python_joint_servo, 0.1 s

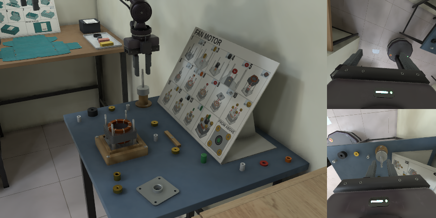R joints 94 5 -118 60 -67 17 73, 579 -48 127, 0 0 -100, 97 -26 0, 30. L joints -9 123 4 111 -72 28 120, 401 424 309, 0 0 -100, 0 -100 0, 110. Torso joints 815. Base. Camera -92 -925 546, 59 67 -46, 75 -66 0
right.servo_j([1.643, 0.086, -2.060, 1.050, -1.173, 0.292, 1.272])
right.gripper.move(0.030)
left.servo_j([-0.151, 2.146, 0.078, 1.946, -1.250, 0.488, 2.094])
left.gripper.move(0.110)
torso.move(0.815)
base.move(0.000, 0.000, 0.000)

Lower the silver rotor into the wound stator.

right.servo_j([1.604, 0.075, -2.075, 1.025, -1.143, 0.275, 1.269])
left.servo_j([-0.151, 2.146, 0.077, 1.946, -1.250, 0.487, 2.094])
